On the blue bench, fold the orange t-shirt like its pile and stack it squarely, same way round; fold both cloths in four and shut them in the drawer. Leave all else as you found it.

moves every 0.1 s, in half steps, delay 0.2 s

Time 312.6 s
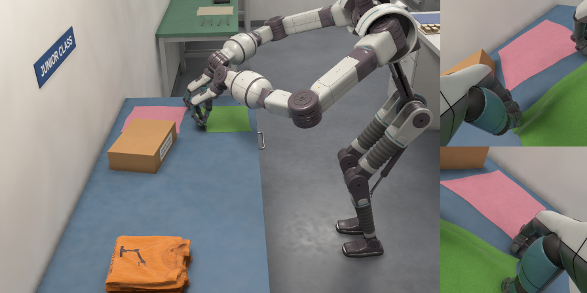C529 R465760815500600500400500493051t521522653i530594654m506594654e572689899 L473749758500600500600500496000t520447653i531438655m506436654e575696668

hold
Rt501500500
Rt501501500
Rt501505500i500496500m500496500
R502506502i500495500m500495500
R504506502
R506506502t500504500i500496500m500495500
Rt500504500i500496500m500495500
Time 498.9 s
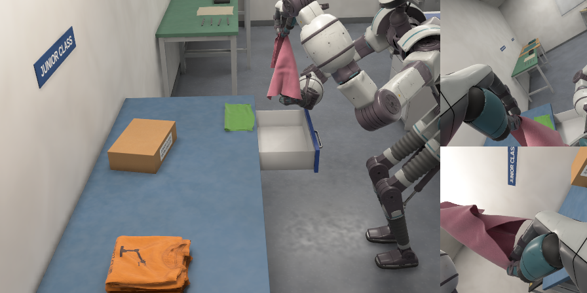C529 R573694696516458411401499483000t520550654i526565655m506560654e618741854 L557629698491593536522538410000t521449651i529432654m506435652e626674616

Re478470510
Re476464510
R502496500500498500500e478466508 L500500498
R508480496502494506500e482472504 L504502492500498498500
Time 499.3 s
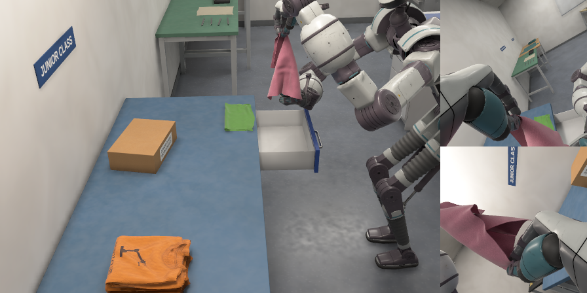C529 R573695696516458411402499483000t520550654i526565655m506560654e615736856 L557629698491593536522538410000t521449651i529432654m506435652e626674616

R520466490504488514500e484480498 L506504482500496496500
R532448484506482522500e482478494 L510506472502494496500
R542440480508478526500e480476492 L512508464502492494500
R544440478512476528500e478474490 L514510460502492494500
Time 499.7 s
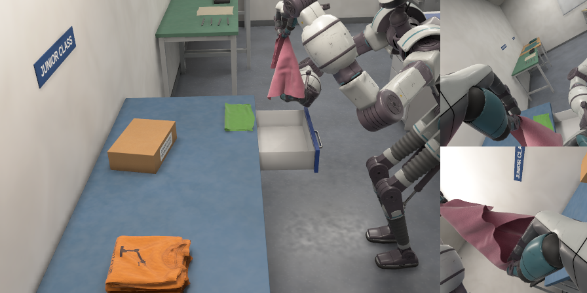C529 R576690695524460411403493477000t520550654i526565655m506561654e612732856 L557630695492593536524537410000t521449651i529432654m506435652e628674615

R540450480514478526500e482482488 L512514460502492494500
R534458482518482526500e488490484 L510516462502492494500
R530464484520484526500e496504478 L510516462502490494500
R528470486522486526500e488492482 L510518460502490494500
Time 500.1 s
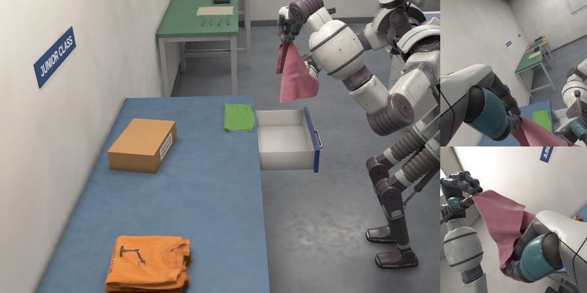C529 R585679690544475414411478461000t520550654i525565655m506561655e608727854 L560633687493592537532538413000t521449651i529432654m506435652e635675610

R520478486524492524500e480474488 L510520458502492494500
R512480486524496522500e470450496 L508520458504492494500
R506484488524498520500 L508520458504490492500
R500488492526500520500 L506524454504488492500
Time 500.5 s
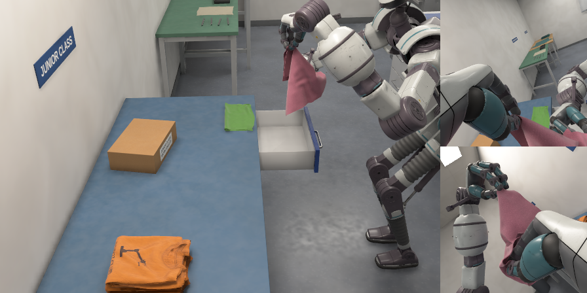C529 R591674686553501415419471449000t520550654i525565655m506561655e603721851 L562637677495592539540538416000t521449651i529432654m506435652e645676604

R494488494526502520500 L506526450504488490500
R488488494526506520500 L505532446506488490500e558498475
R482488496526510518500 L505536442506488490500e562494475
R478486500526512518500 L503538442506486490500
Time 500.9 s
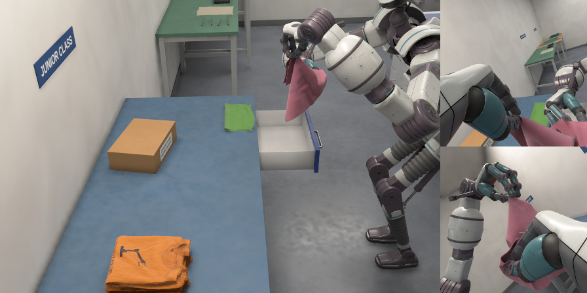C529 R590673685550524417423470444000t520550654i525565655m506561654e597709850 L563643667498591542549538422000t521449651i529432654m506435652e656677599

R474482502524514516500 L503538444506486490500
R470482504522516516500 L504540448506486490500
R468482508522518516500 L504538454506488492500
R468480510522518514500 L502538464506488492500
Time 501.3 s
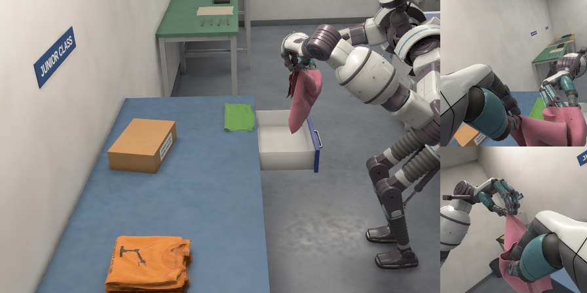C529 R584671685540541418421471446000t520550654i525565655m506561654e594702850 L564650657500589546558537428000t521449651i529432654m506435652e665676595

R466478512520520514500 L502536476504488490500
R466476516520520514500 L502534488504488490500
R466474520518522512500 L500534496506488492500
R466472522518522512500e490442504 L498532504506490494500
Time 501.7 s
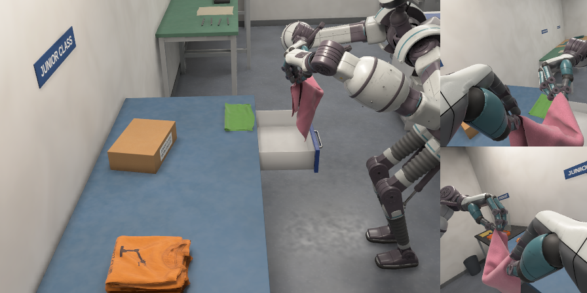C529 R577667688524556421417470453000t520550654i525565655m506561654e592692849 L564657650501587549567536435000t521449651i529432654m506435652e676673592

R468474524518522512500e492440504 L498532510506490494500
R470472526516522510500e494442504 L498532512506490494500
R472472528516522510500 L498532514506490494500
R474474530516522510500 L498532518506490494500
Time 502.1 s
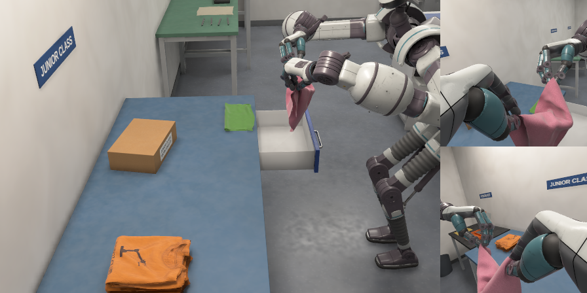C529 R568661694506568427412469464000t520550654i525565655m506560654e589677850 L564665652502584554574535443000t521449651i529432654m506435652e684669591

R476474532516522508500 L498528520508490494500
R478474534516522506500 L498524522508492494500
R480474536518522506500 L498520524506492494500
R484476538518520506500e504436504 L496516524506490494500
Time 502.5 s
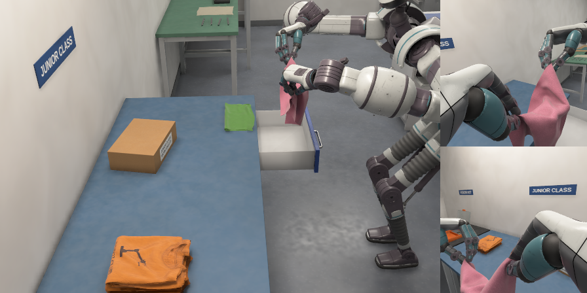C529 R562656701491576435409467475000t520550654i525565655m507560654e589667851 L564671656503581558579534449000t521449651i529432654m506435652e688666590

R488478538518520506500 L496512524506490496500
R490476540518520506500 L498510528506492496500
R494480542518518504500 L498510532506494496500
R496480544518518502500 L496506534506492498500
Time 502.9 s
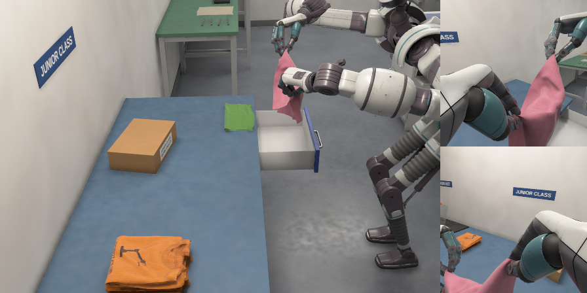C529 R559652709480581446407466483000t520550654i525565655m507560654e590658852 L563674661502579561583533455000t521449651i529432654m506435652e690664590

R498482544518518502500 L494506538504492498500
R502480546518518500500 L496506540504494498500
R506482546520518500500e514438510 L496506544506494498500
R508482546520516500500e520426510 L496504546506492498500
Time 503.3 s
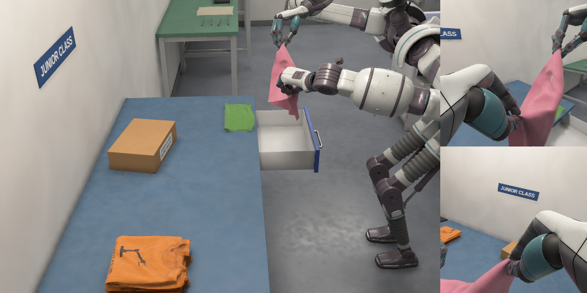C529 R558648719472587459406466491000t521550654i525565655m507560654e591648853 L562675669501577564586532460000t521449651i529432654m506435652e690664590

R510482546520516500500e520432508 L496504548506492496500
R510482544518514498500e516448504 L496498546504494498500
R510488538516512498500e512464504 L496504542504496498500
R506492528512510498500e508474502 L496502530504496498500
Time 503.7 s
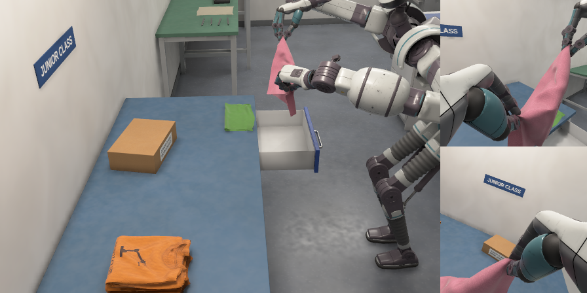C529 R560644730469592476406467498000t521550654i525565655m507560654e595633856 L562676680499574567589531466000t521449651i529432654m506435652e687668590

R506494520508508498500 L498500520
L500498510
hold
hold
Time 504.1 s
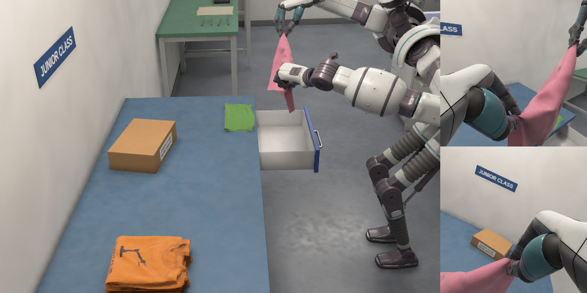C529 R562643735469593483405468501000t521550654i525565655m507560654e597630856 L561676684499573568590531468000t521449651i529432654m506435652e685669590

hold
hold
R500498500
hold
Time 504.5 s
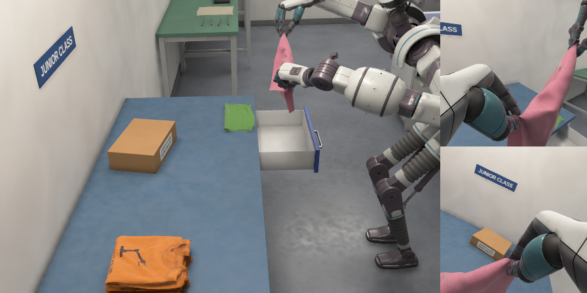C529 R562643735469593483405468501000t521550654i525565655m507560654e597629856 L561676685499573568590531469000t521449651i529432654m506435652e685670590

hold
hold
hold
hold
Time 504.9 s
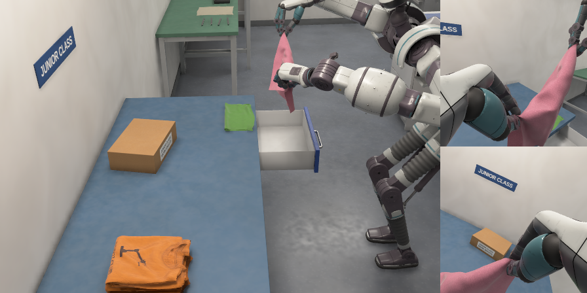C529 R562643735469593483405468501000t521550654i525565655m507560654e597629856 L561676685499573568590531469000t521449651i529432654m506435652e685670590

hold
hold
hold
hold
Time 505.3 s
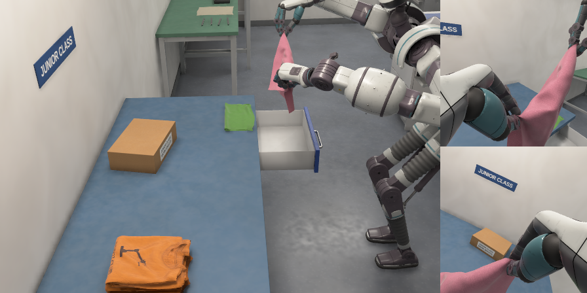C529 R562643735469593483405468501000t521550654i525565655m507560654e597629856 L561676685499573568590531469000t521449651i529432654m506435652e685670590

hold
hold
hold
hold
hold
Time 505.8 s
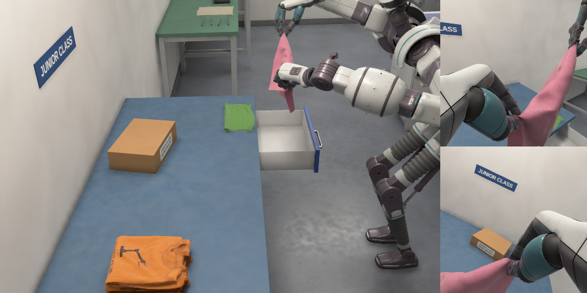C529 R562643735469593483405468501000t521550654i525565655m507560654e597629856 L561676685499573568590531469000t521449651i529432654m506435652e685670590

hold
hold
hold
Lt503482493i500514495m500503499
Lt502495497i500503498m500495500
